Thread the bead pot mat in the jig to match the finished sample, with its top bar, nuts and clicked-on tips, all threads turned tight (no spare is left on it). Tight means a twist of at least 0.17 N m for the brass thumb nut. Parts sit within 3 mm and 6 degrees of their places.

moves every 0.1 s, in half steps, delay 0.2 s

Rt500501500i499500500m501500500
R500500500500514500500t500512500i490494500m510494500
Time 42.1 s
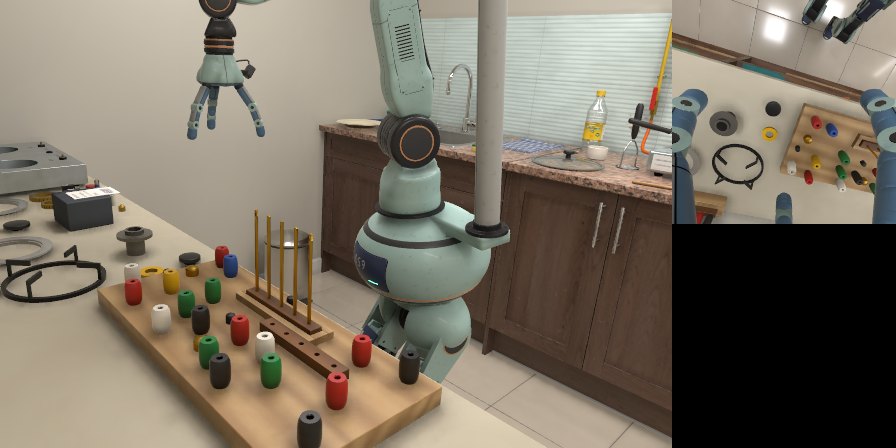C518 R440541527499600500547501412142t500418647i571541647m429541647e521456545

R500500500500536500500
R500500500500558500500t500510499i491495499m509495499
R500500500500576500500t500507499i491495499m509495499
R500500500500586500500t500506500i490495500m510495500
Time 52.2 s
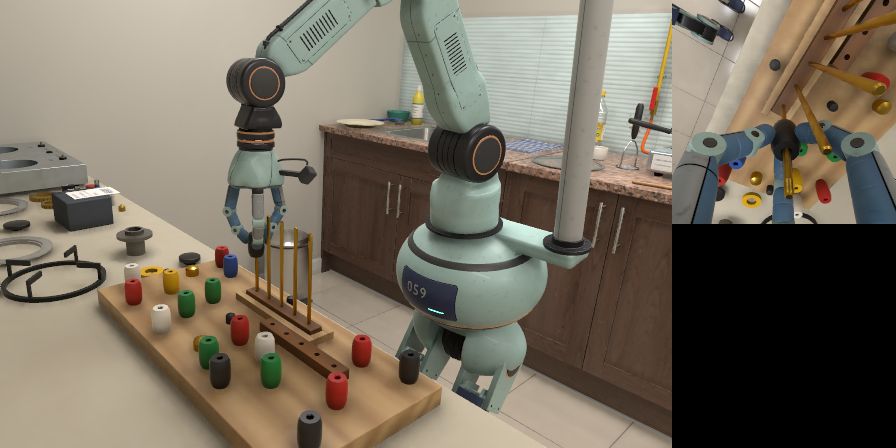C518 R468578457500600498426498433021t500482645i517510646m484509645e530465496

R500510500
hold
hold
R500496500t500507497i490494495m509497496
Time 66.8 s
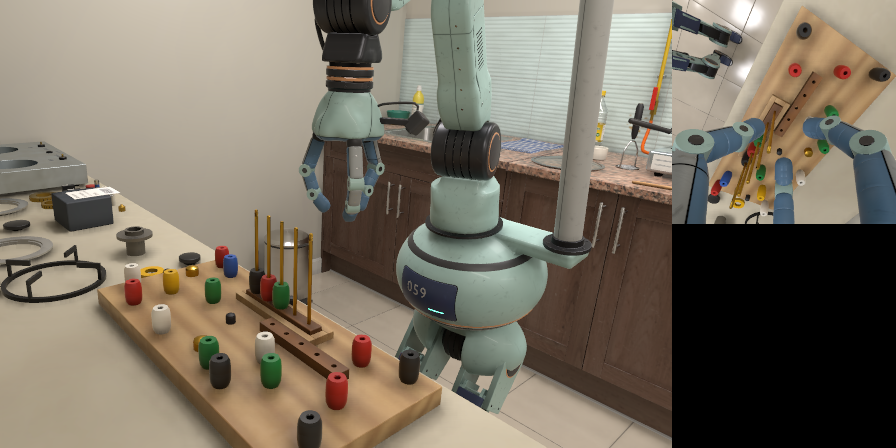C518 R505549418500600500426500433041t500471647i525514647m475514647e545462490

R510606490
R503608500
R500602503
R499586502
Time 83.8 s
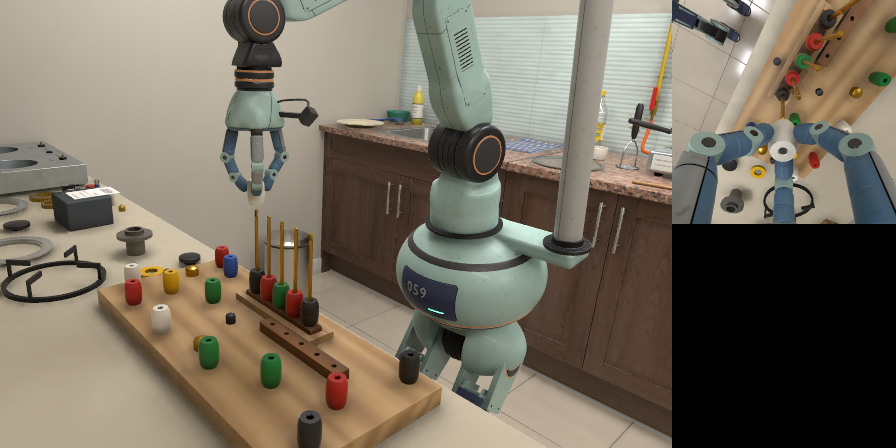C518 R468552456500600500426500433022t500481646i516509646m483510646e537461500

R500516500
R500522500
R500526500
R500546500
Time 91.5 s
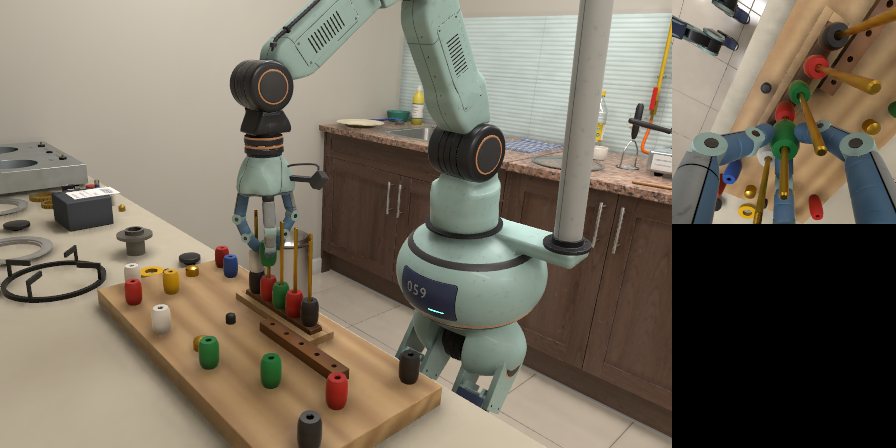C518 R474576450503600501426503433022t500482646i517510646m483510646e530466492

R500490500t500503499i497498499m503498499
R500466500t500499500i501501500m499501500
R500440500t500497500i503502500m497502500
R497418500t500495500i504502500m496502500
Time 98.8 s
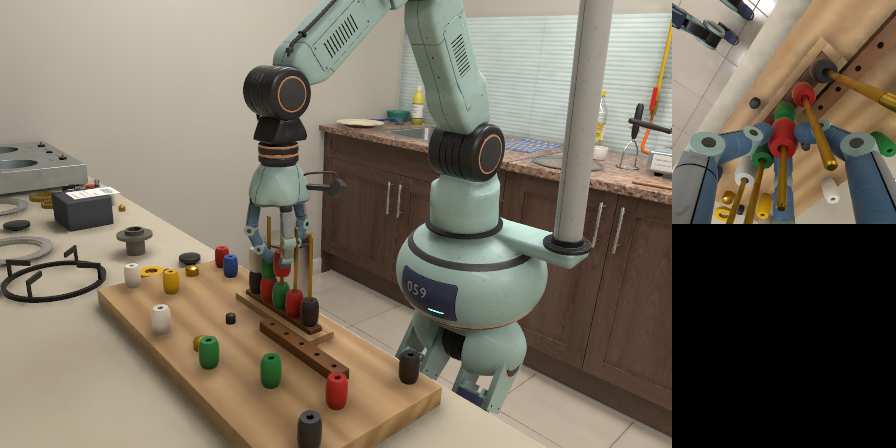C518 R480577443502600502436503423022t500480646i517509646m484508646e532467489

R500496500t500503499i497498499m503498499
R500490500t500499500i501501500m499500500
R500466500t500497500i503502500m497501500
R500440500t500495500i504502500m496502500
R500416500t500492499i508504500m491505499
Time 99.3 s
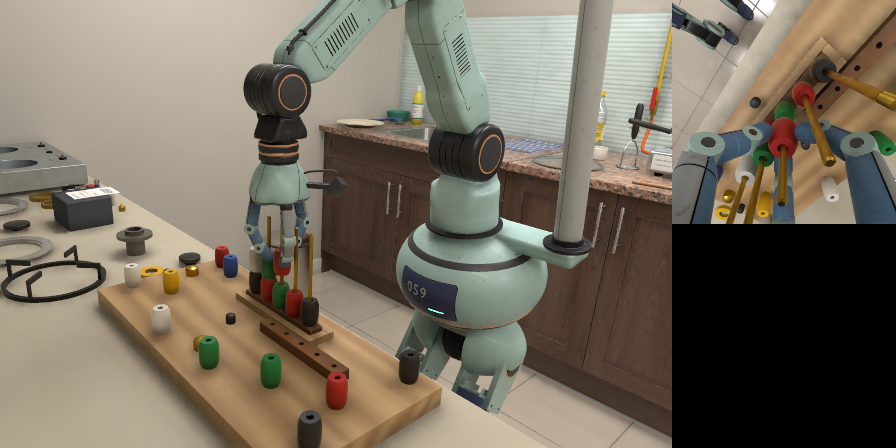C518 R480576443502600502436503423024t500479647i518510646m484509647e532466490

R496412495t500494500i505503501m493505500
R486432475500502500500t500497500
R475466454500506500500
R464512441500506500500
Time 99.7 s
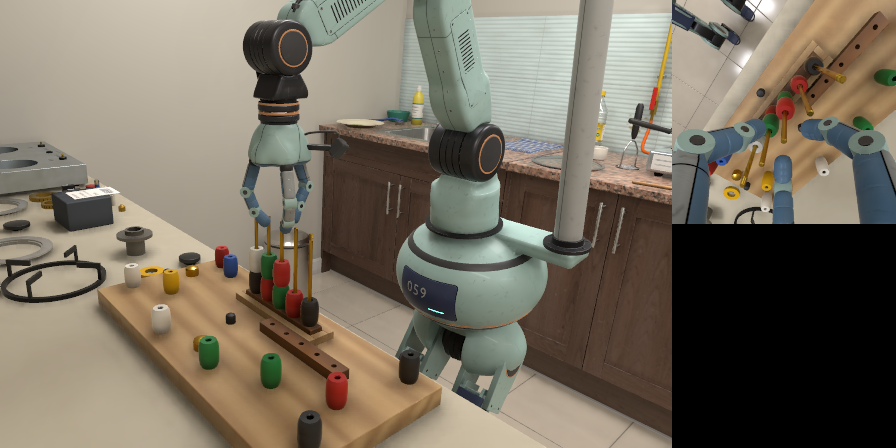C518 R479560442502600501436502423039t500472646i524514646m477513646e537463494

R460550436500506500500
R462566437499508502500
R463568435498508503500
R463570435498508503500
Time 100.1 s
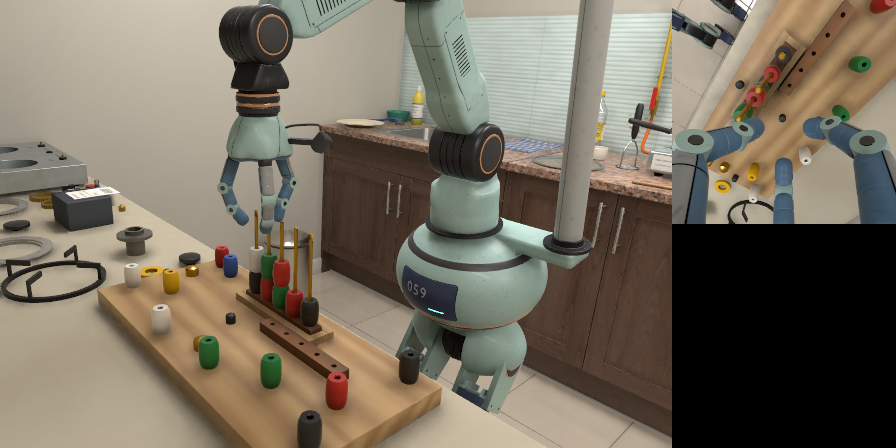C518 R473560431502600502433502426041t500471647i525514647m475514647e530469486

R462570437499508502500
R462570437499508502500
R465568439498508503500
R475562457
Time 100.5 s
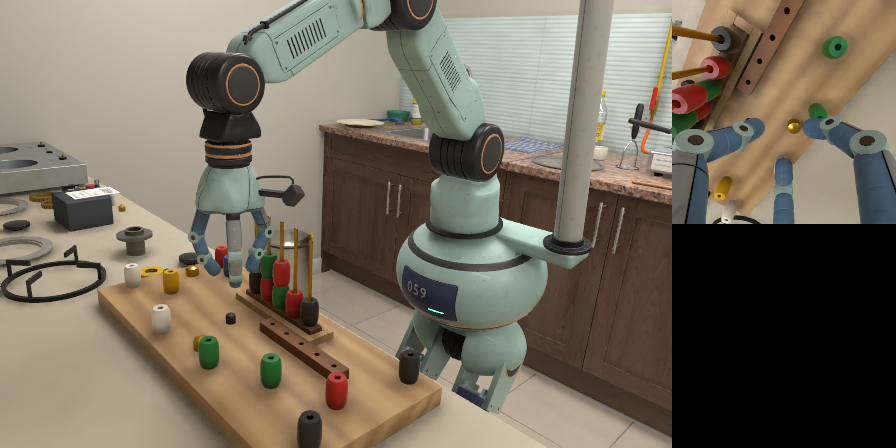C518 R465575417501600501428502430041t500471647i525514647m475514647e520482474

R485550476
R493530490
hold
hold
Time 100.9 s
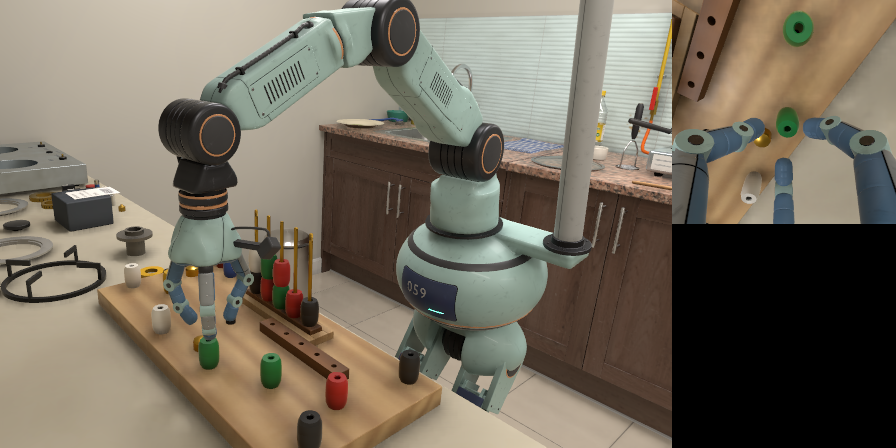C518 R459588407500600501426501433041t500471647i525514647m475514647e514494466

hold
R499518502t500505500i495497500m504498500
R499536502
R499536502t500505500i495497500m505498500
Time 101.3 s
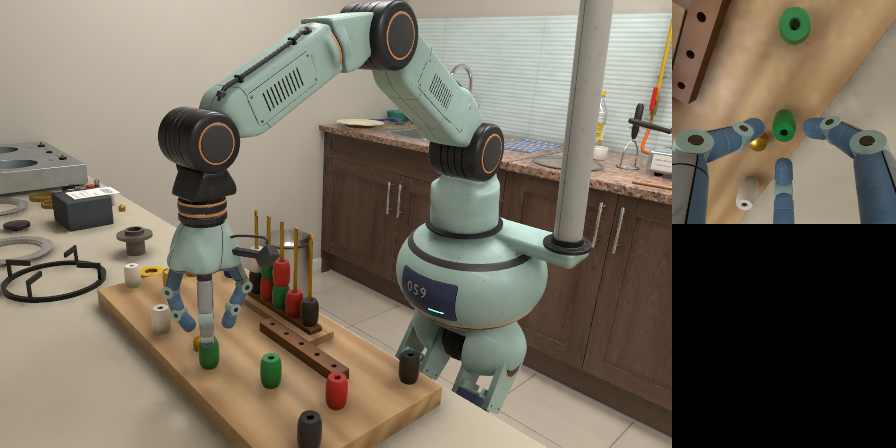C518 R459589407500600500426500433041t500471647i525514647m475514647e514495465

R500522500t500505500i495497500m505498500
R500512500t500505500i495497500m504497500
R500504500t500505500i495497500m504497500
Rt500505500i495497500m504497500
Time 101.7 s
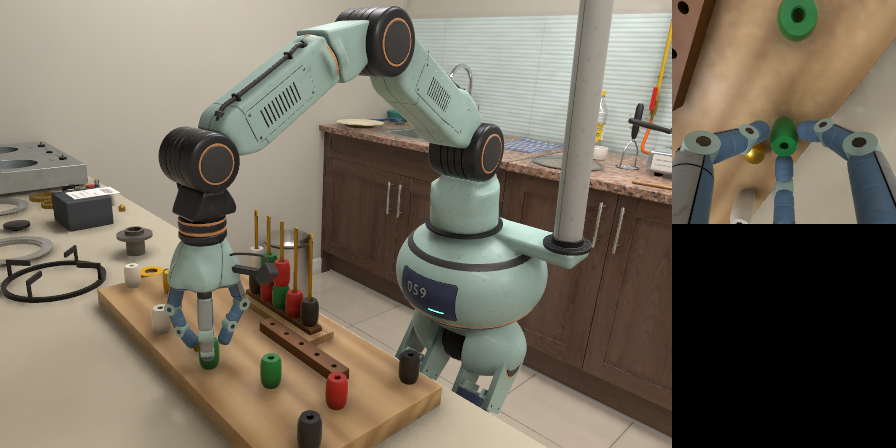C518 R459596407500600500426500433029t500477647i519511647m480512647e512498464

R500498500t500503499i496497498m504498498
R502484501t500506496i490494494m509495495
R504464505t500510494i486492491m514492492
R520444520t500511495i486492492
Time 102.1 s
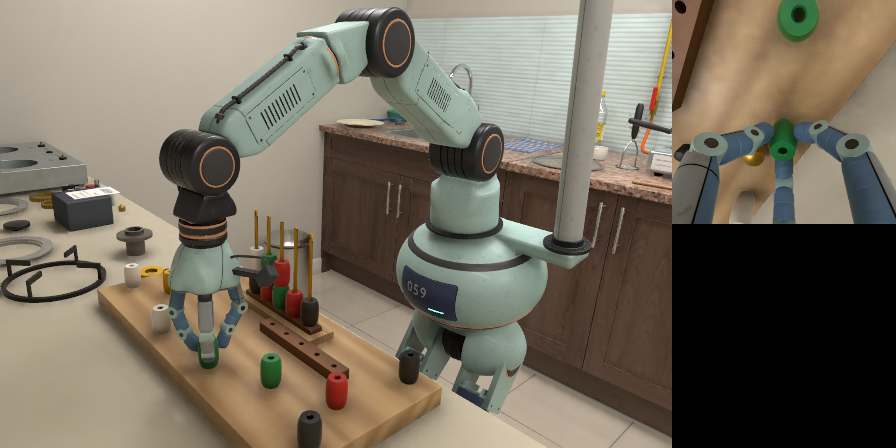C518 R459596407500600500426500433023t500480647i516509648m482510647e512498464

R535430536t500510496i487493493
R544422545
R546424549
R548426550
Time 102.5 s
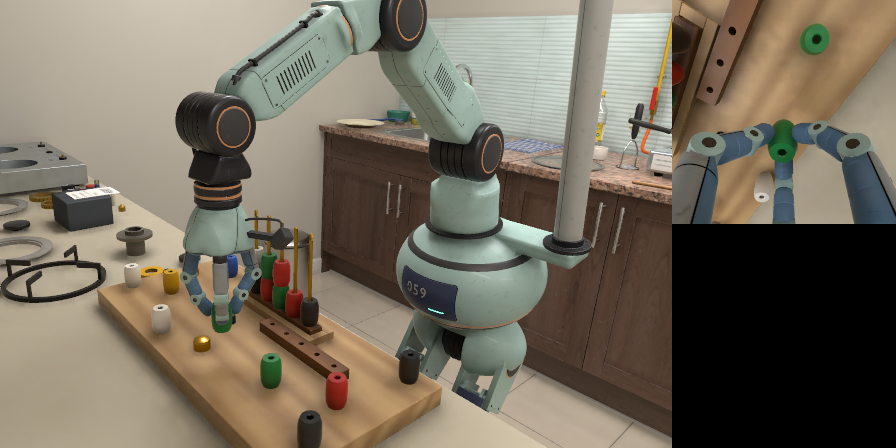C518 R464583412499600500426499433022t500481646i515508646m483510646e517488469

R549424551
R548424550
R549424551
R549426548
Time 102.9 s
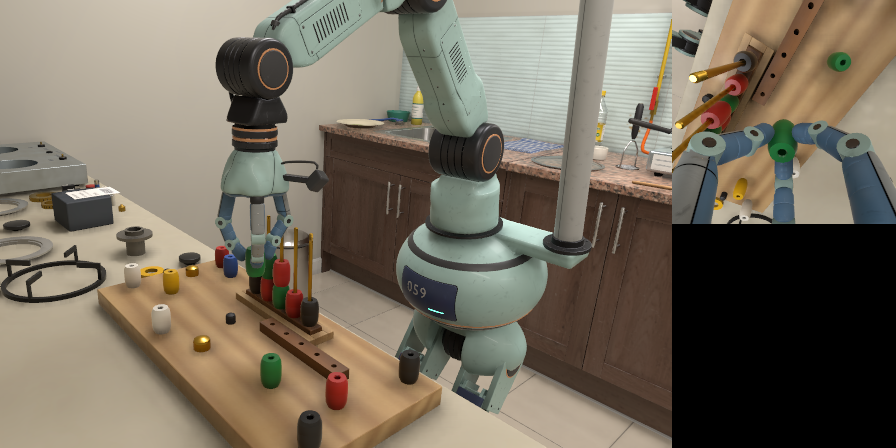C518 R474566423499600500426499433022t500481646i515508646m483510646e528473481

R545434546
R535466536
R521498523
R508506509
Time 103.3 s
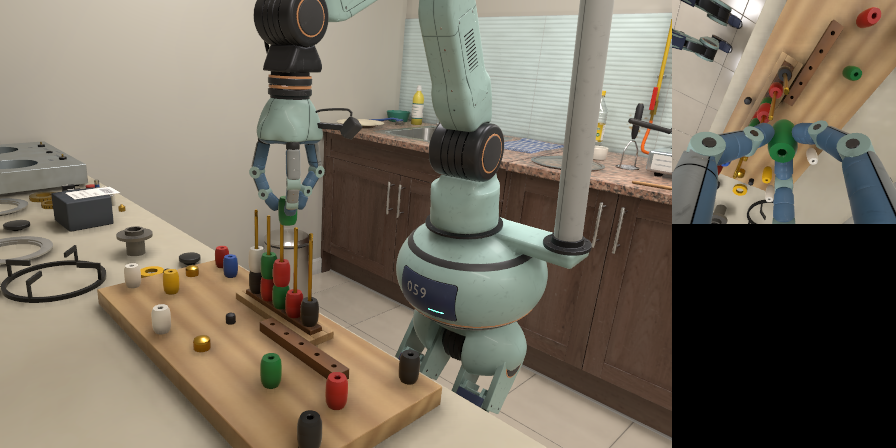C518 R484552434499600500426499433022t500481646i515508646m483510646e539462493

Ri487494493
hold
hold
R500504500503496500500t500506497i491497496m510495495
R501506498506492502500
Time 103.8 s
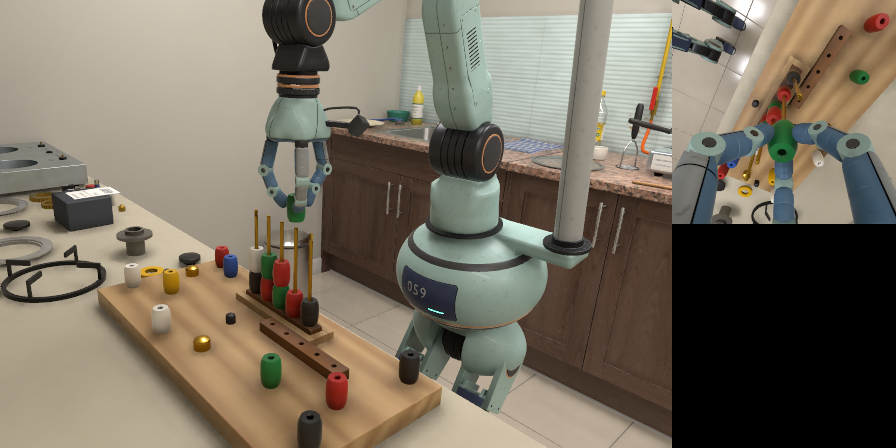C518 R486552436500600500426500433021t500481646i515508646m482510646e542461495

R502506497508490503500
R502506497508492503500i491496496
R500506500
R500506500502498501500
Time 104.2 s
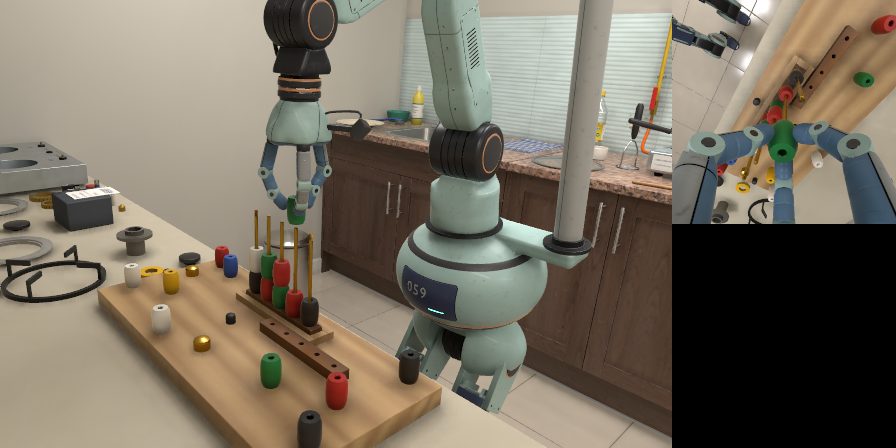C518 R486553436498600504429502429022t500481646i515509646m482510646e541461494

R500512500
R500522500
R500542500
R500558500
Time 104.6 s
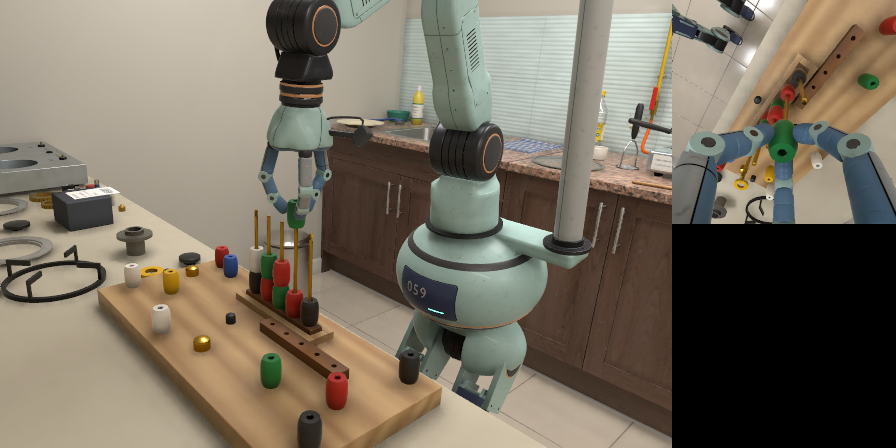C518 R486555436497600506431502428022t500481646i515509646m482510646e541462493

R500570500
R500572500t500508497i489495495m512494495
R502562501t500507497i490495495m511494495
R502544501t500508497i489495495m512493494
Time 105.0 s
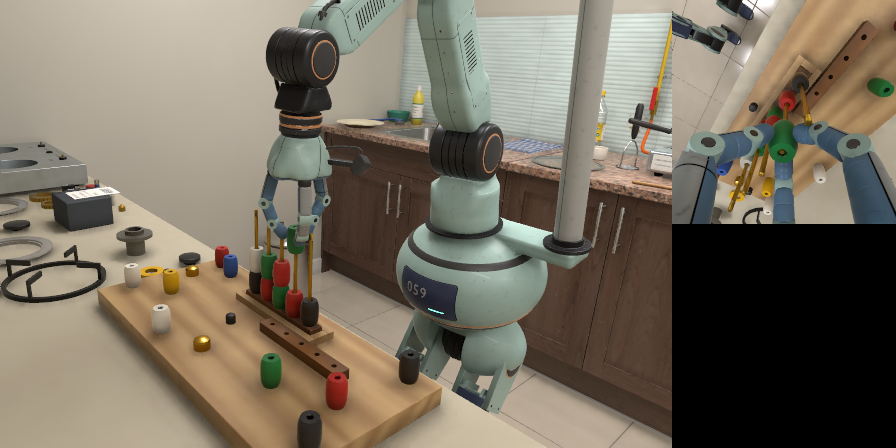C518 R486567436497600506431503428022t500481646i515509646m482510646e538464490

R502524501t500507498i490495496m511494495
Rt500506498i491496496
hold
hold
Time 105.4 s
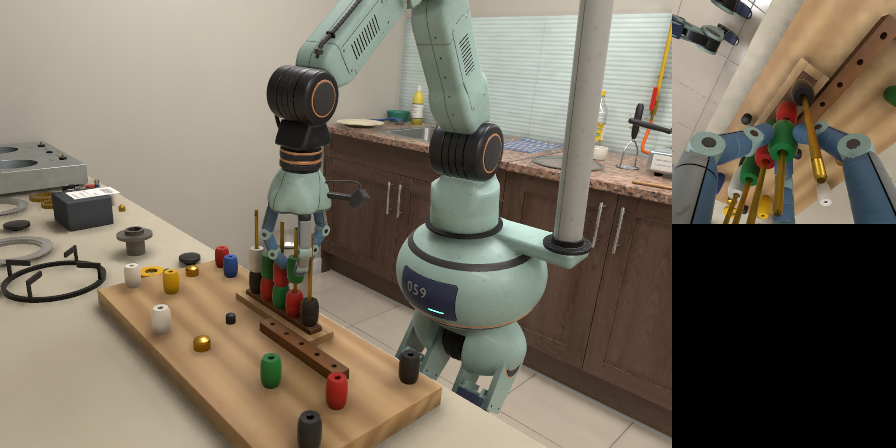C518 R486577436497600506431502428022t500481646i515509646m482510646e535467486

R498496499t500503499i495498498m505497498
R498488499t500501500i499500500m501500500
R500462500t500498500i502501500m498501500
R500434500t500496500i504502500m497502500
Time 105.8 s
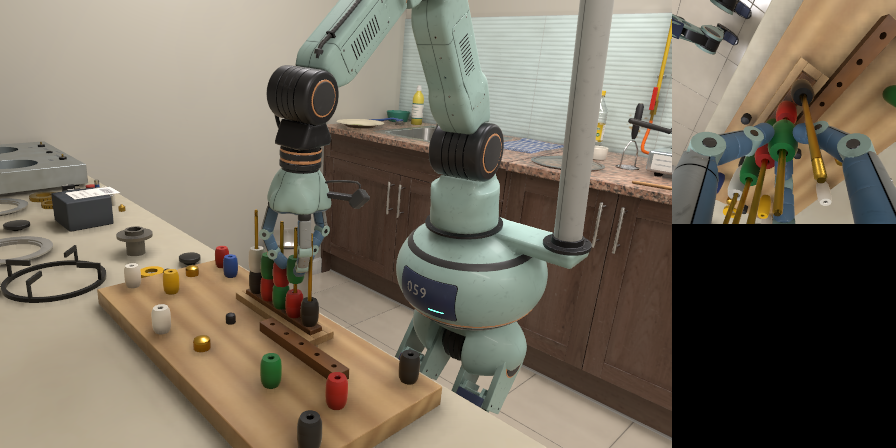C518 R486577436497600506431502428023t500481646i516509647m482510646e535467486

R497410500t500491500i509505500m493504500
R491406498
R460436493498502499500i505503500m497502500
R427480491498504499500t500499500
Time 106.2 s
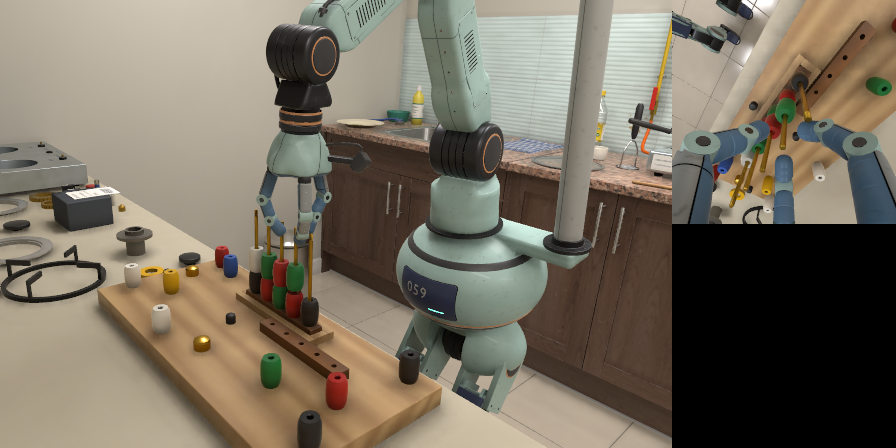C518 R486561436497600506431502428035t500474647i522513647m477513647e539463491

R411526489498504499500
R411552489497504498500
R413562490
R411566489497502500500
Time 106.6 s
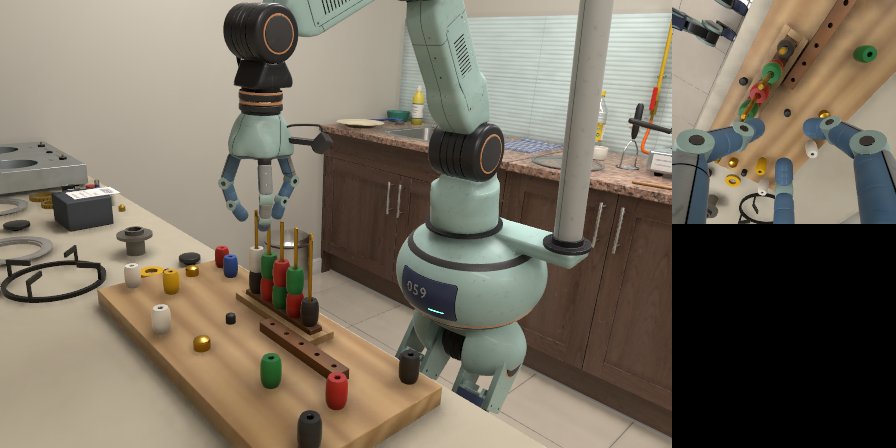C518 R471559433498600504429502429041t500472647i525514647m475514647e533467488

R412568487496504502500
R414566489496504502500
R413568490496504499500
R417566491496504499500
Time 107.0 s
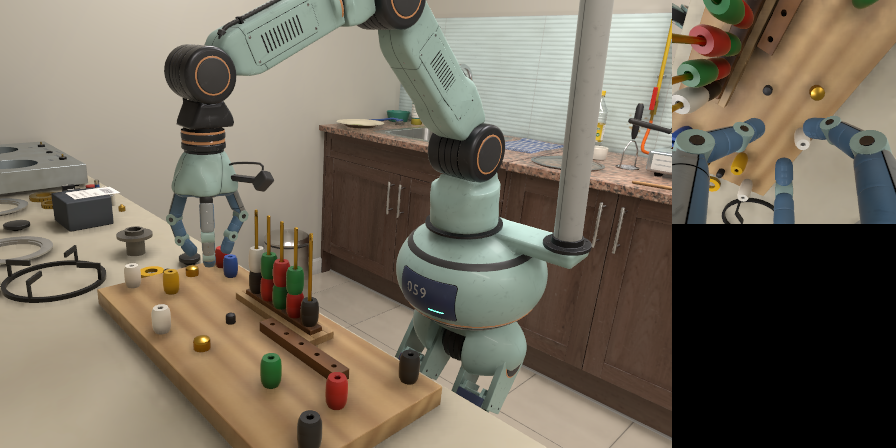C518 R452573431500600502427501431041t500472647i525514647m475514647e518479480

R436562492
R462552494
R484530498
R496510499
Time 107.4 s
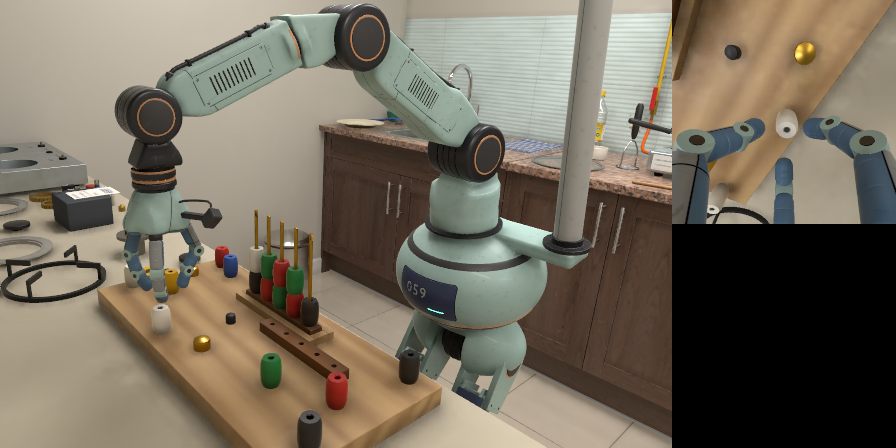C518 R436586429501600501426501433041t500472647i525514647m475514647e504496476

hold
hold
R500520500t500505500i495497500m504497500
R503536500
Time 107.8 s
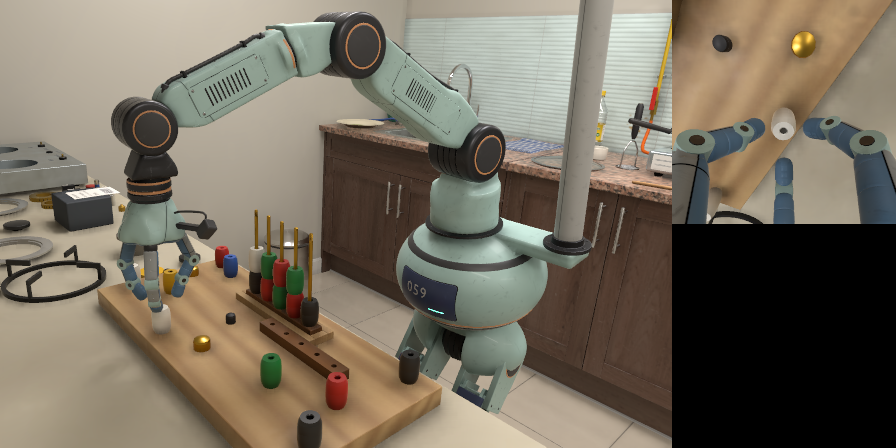C518 R435589428500600500426500433041t500472647i525514647m475514647e502499475

R503536500t500505500i495497500m505497500
R500524500t500505500i495497500m505498500
R500512500t500505500i495497500m505498500
Rt500505500i495497500m505497500
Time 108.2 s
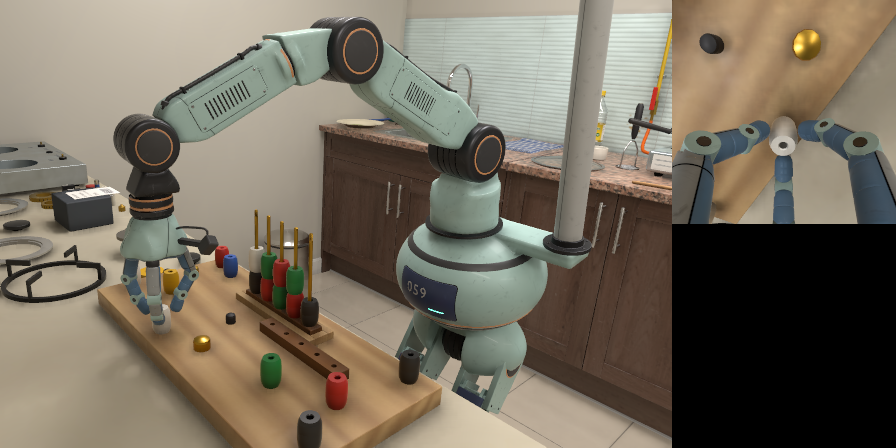C518 R435595428500600500426500433030t500477647i520512647m480512647e501501474

R500502500t500501500i499499500m502498500
R500498500t500504498i494497497m506497497
R502482501t500508496i489494494m511494494
R507464500t500512495i485492492m514492492
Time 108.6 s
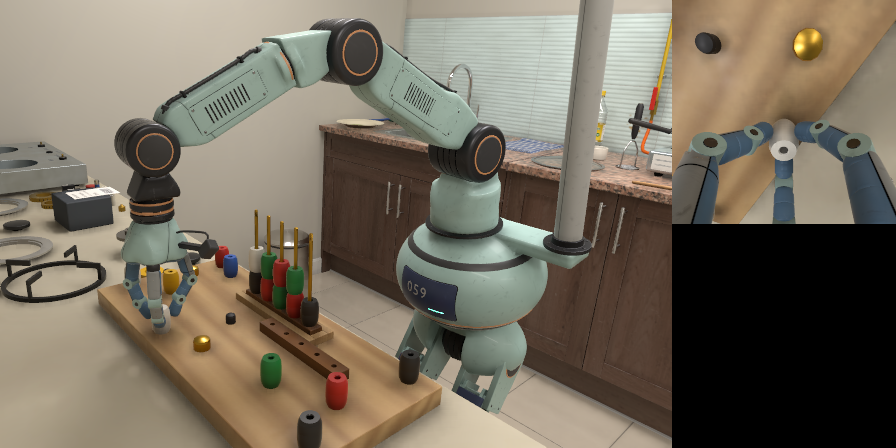C518 R435596428500600500426500433024t500480647i517510648m482510647e501501474

R533448499t500511495
R560440500
R577434500
R583434499
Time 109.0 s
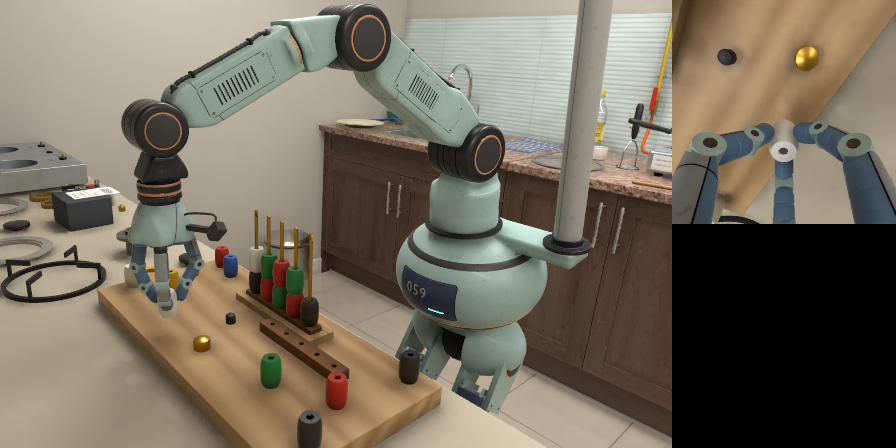C518 R440588428500600500426500433022t500481646i516509646m483510646e504496475

R582438501
R582438501
R584436500
R584436500
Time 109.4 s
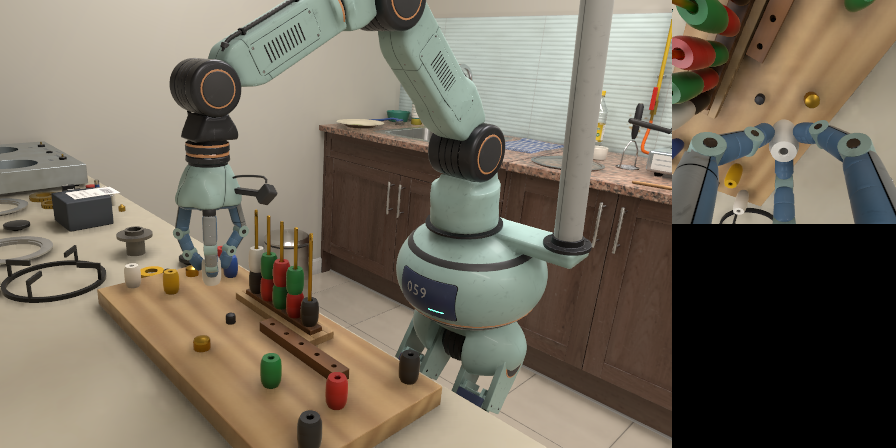C518 R458574429499600500426499433022t500481646i516509646m483510646e517480480

R583438499
R583438499
R583440499
R580446499
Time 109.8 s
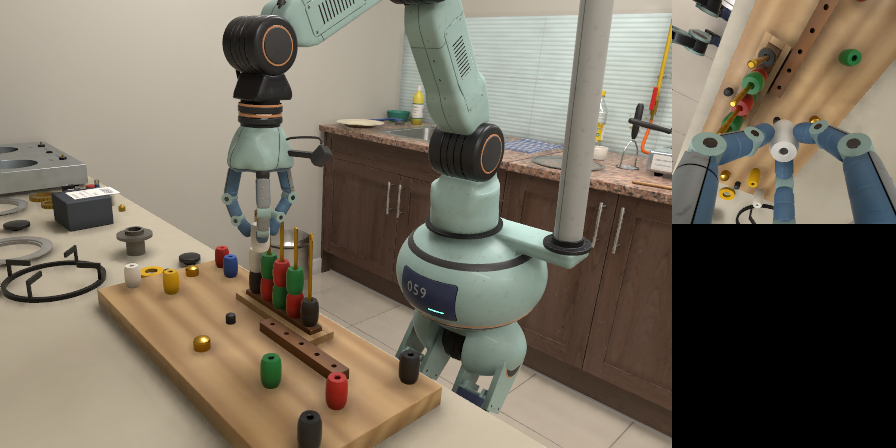C518 R476560429499600500426499433022t500481646i516509646m483510646e531468486

R559474501
R537500500
R516508499
hold
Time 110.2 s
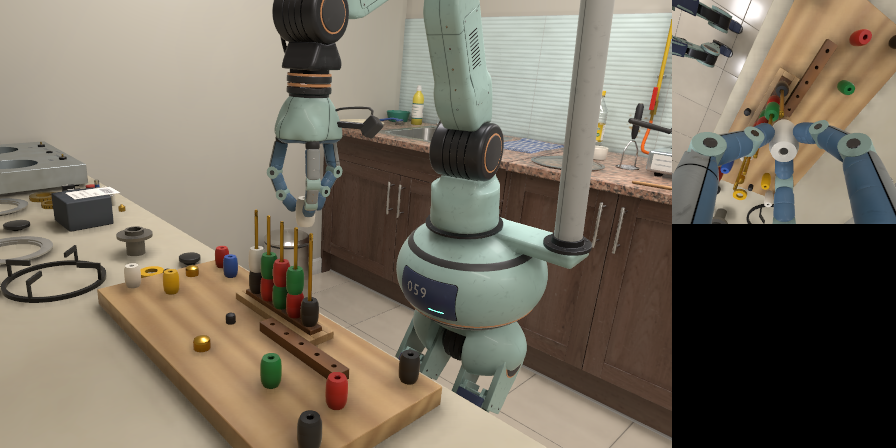C518 R491552429499600500426499433022t500481646i516509646m483510646e542462493

hold
R500500500
hold
R500502500500494500500i486494493m513491493
R500504500500490500500
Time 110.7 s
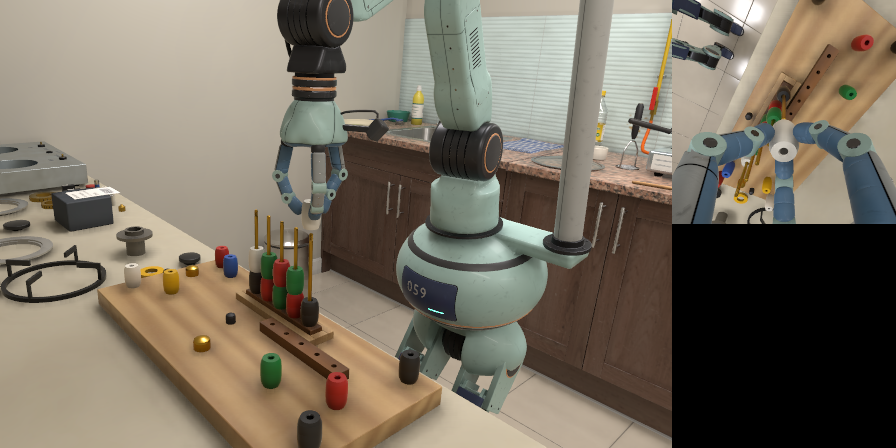C518 R492553429500600500426500433022t500481646i516509646m483510646e542461493

R500504500500488500500
R500504500500486500500
R500502500502488501500
R500502500502490501500
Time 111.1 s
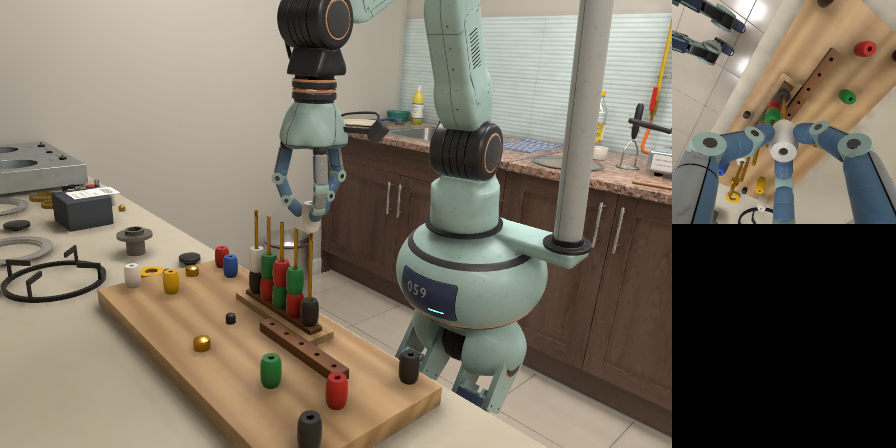C518 R492553429500600500431500427022t500481646i516509646m483510646e542462493

R501504498
R500506500
R500512500
R500524500
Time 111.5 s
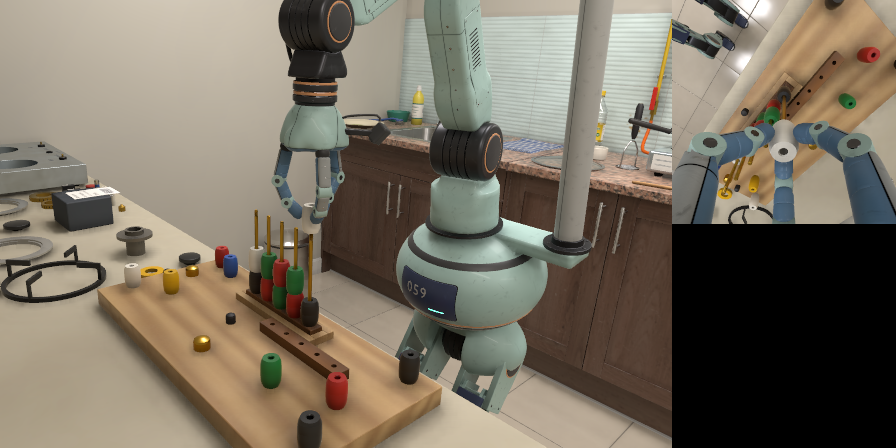C518 R492554429499600501436500423022t500481646i516509646m483510646e542462493

R500542500
R500558500
R500570500
R500574503
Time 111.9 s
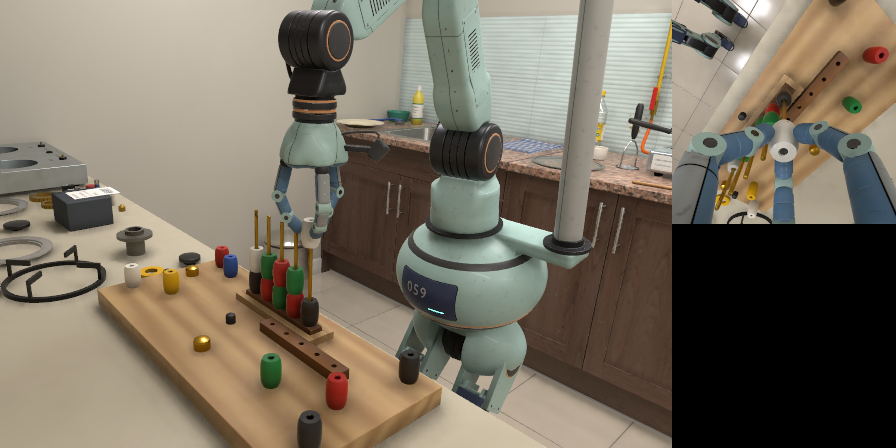C518 R492561429500600501436500423022t500481646i516509646m483510646e541463491

R500562503
R500544500
R500524500m514492493
hold
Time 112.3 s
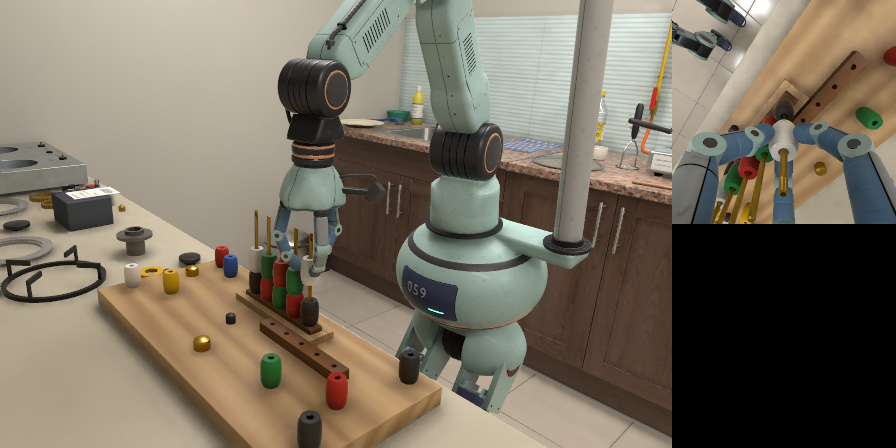C518 R492576429500600501436501423022t500481646i516509646m483510646e537466486

hold
hold
R500496500t500508497i490495496m511494495
R502492497t500503499i497498499m504498499
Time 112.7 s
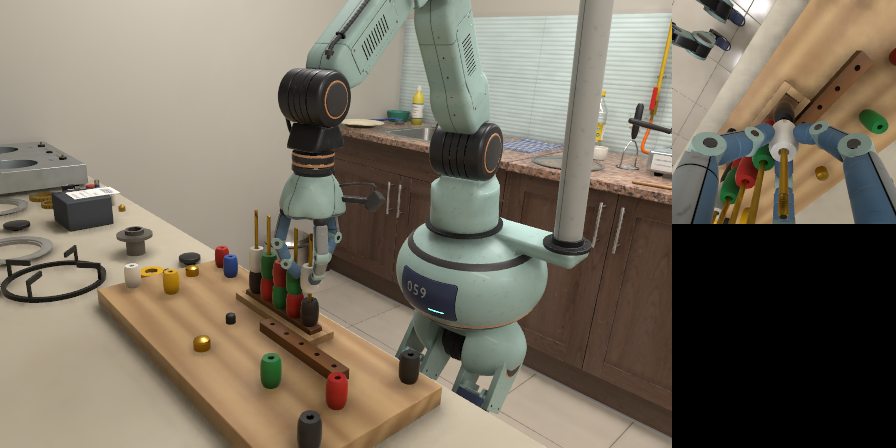C518 R492578429499600501436500423022t500481646i516509646m483510646e536467485

R506480482t500499500i501501500m499500500
R510474463t500497500i502502500m497501500
R517494433500506500500t500495500i505503500m497502499
R523520408500510500500t500492499i508504500m496503498
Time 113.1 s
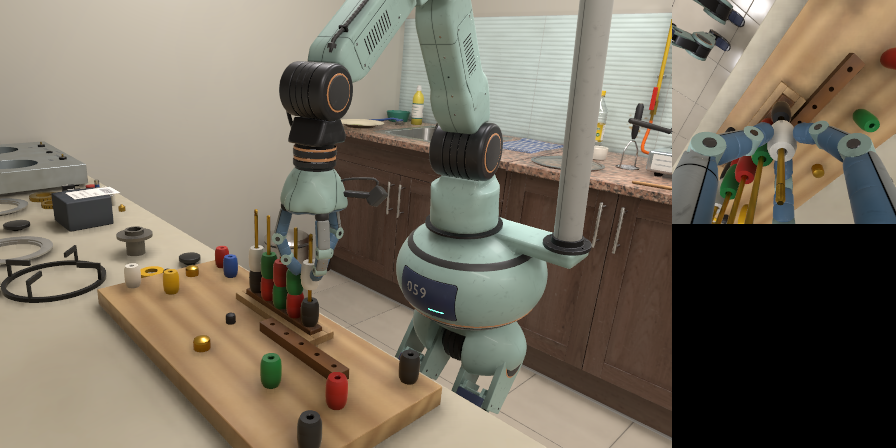C518 R493575427499600501436500424025t500480647i516509646m480511648e537466485

R526534397498512499500t500493500
R524536401498510499500t500496500m497502500
R524538403497510500500i502501500
R525542406497512500500i501501500
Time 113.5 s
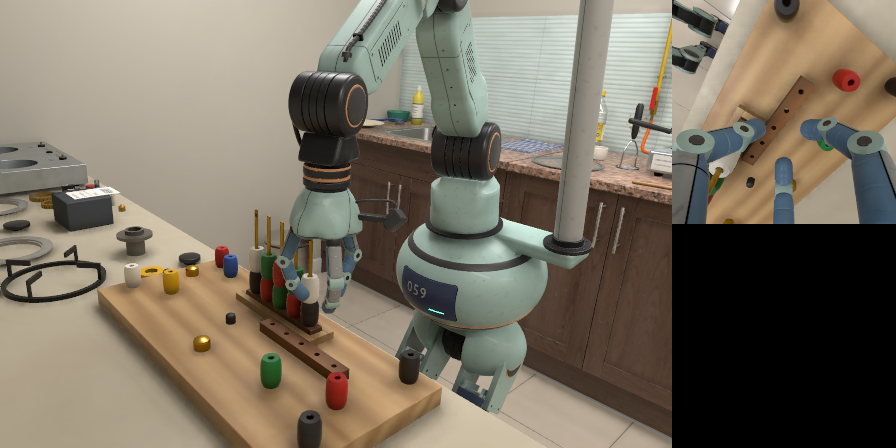C518 R498578407500600501430501428039t500472646i523513646m476514646e535473474

R519542427
R512540454
R505524479
hold
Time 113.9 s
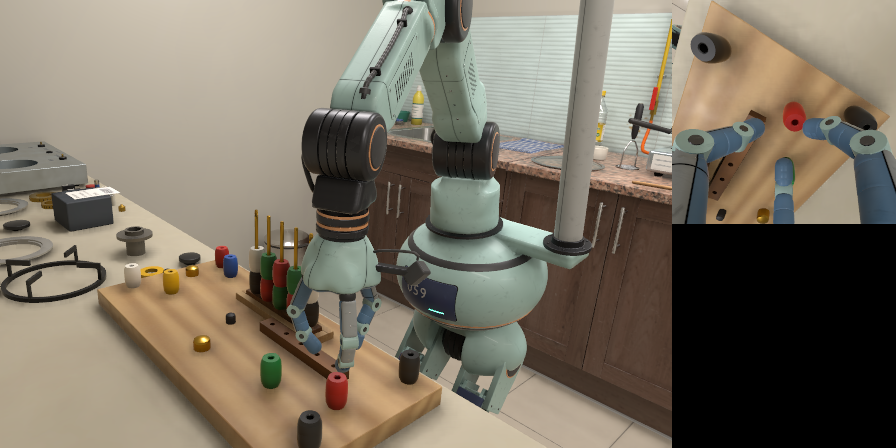C518 R503587390500600501426500433041t500471647i524514646m475514646e534484460

hold
hold
R497518498t500505500i496498500m504498500
R496536495
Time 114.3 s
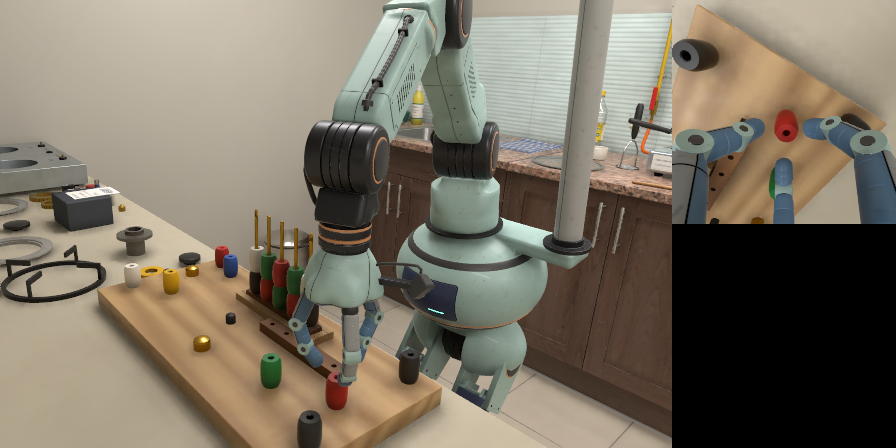C518 R503589388500600500426500433041t500471647i524514646m475514646e534487458

R498534496t500505500i496497500m504498500
R498522499t500505500i496497500m504498500
R499512502t500505500i496497500m504498500
Rt500505500i496498500m504498500
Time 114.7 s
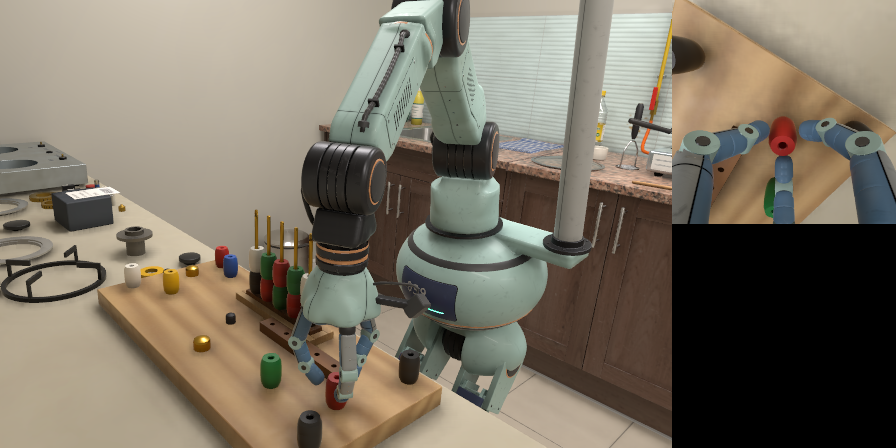C518 R503595387500600500426500433032t500477646i521512647m479512646e533490456

Rt500505500i496498500m504498500
Rt500501500i499500500m501499500
Rt500504498i494496497m506496497
R500498500t500508496i489493494m511493494
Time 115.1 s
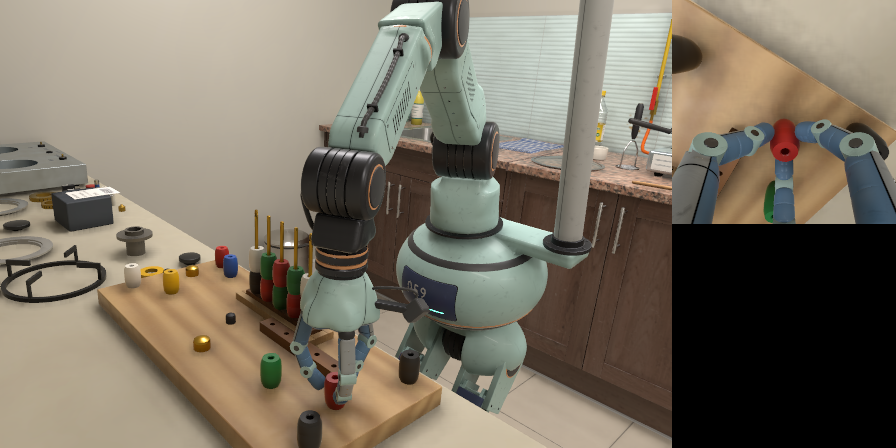C518 R503596387500600500426500433024t500481647i518510647m482511647e533490456

R500482500t500511494i486492492m514492492
R499460502t500510495
R495436514m513493494
R488418526i487494494
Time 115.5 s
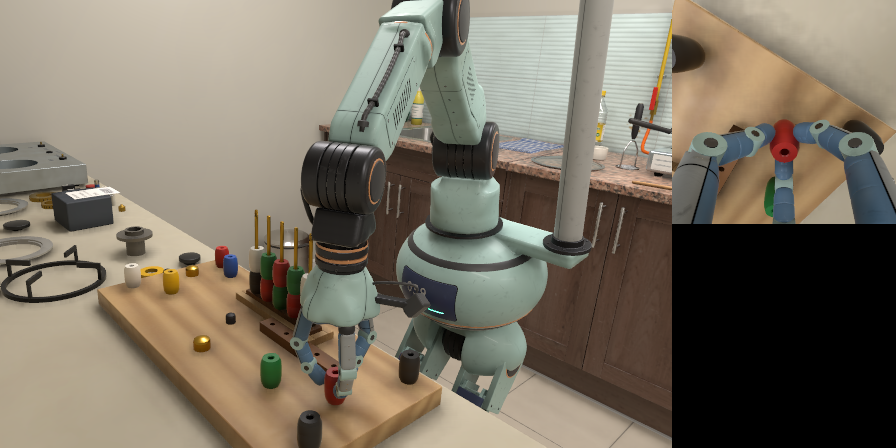C518 R502593387500600500426500433022t500482646i517509646m483510646e533489456

R479414542
R471422556
R464430568
R462436574
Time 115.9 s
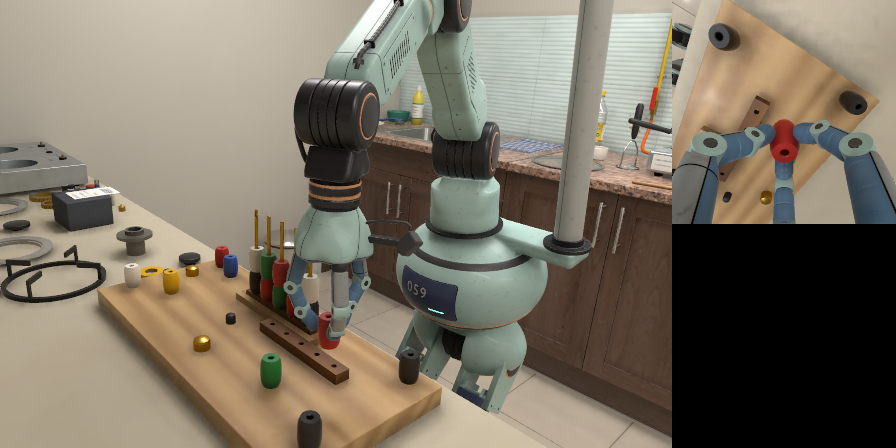C518 R499576394500600499426499433022t500482646i516509646m483510646e534481464

R462444579
R461452580
R458456583
R457458585
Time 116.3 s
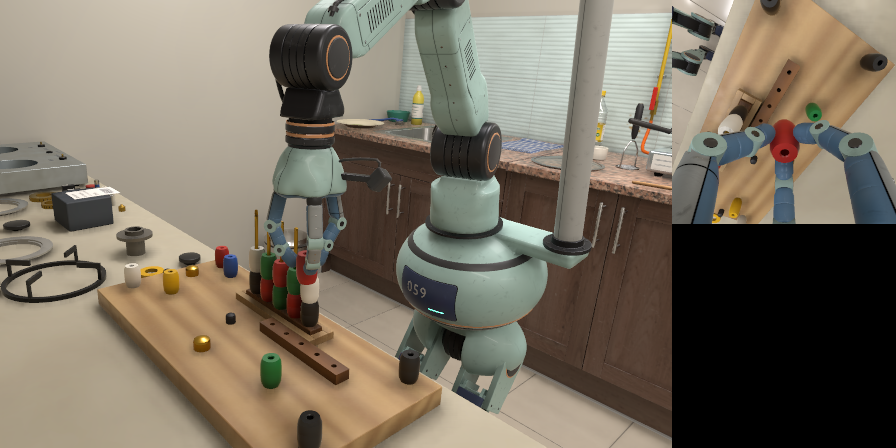C518 R491563411500600499426499433022t500482646i516509646m483510646e535471477

R457460585
R458462583
R456464587
R456468587
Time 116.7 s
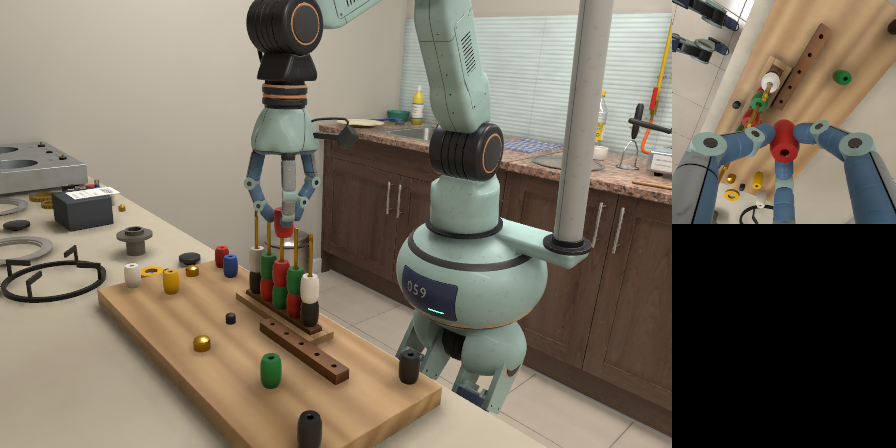C518 R481554429500600499426499433022t500482646i516509646m483510646e537465489

R456478589
R457490588
R468510563
R481528536
